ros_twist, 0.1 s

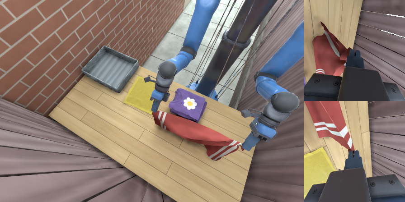R 603 -220 297, 53 1 -85, 85 1 53, 2. L 572 213 339, 69 0 -72, 72 1 69, 2. Base. Camera 828 -82 977, -34 -23 -91, -50 86 -3

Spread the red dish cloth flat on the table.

right_twist: {linear: {x: 0.017, y: 0.006, z: -0.019}, angular: {x: 0.00, y: 0.00, z: 0.00}}
right_gripper: {position: 0.005}
left_twist: {linear: {x: 0.047, y: -0.001, z: -0.024}, angular: {x: 0.00, y: 0.06, z: 0.00}}
left_gripper: {position: 0.003}
cmd_vel: {linear: {x: 0.000, y: 0.000}, angular: {z: 0.00}}
